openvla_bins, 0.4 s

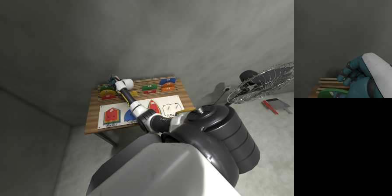R -314 -117 811, -82 37 44, -9 -84 53, 18, tips 15 30 124, 21 63 125, 4 63 125, -12 64 122, -27 65 109. Base. Head -37 55. Camera 727, 0 -57 -82

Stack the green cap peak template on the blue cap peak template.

114 140 141 130 129 129 49 128 128 128 128 128 128 128 128 128 128 128 128 128 128 128 128 128 128 128 128
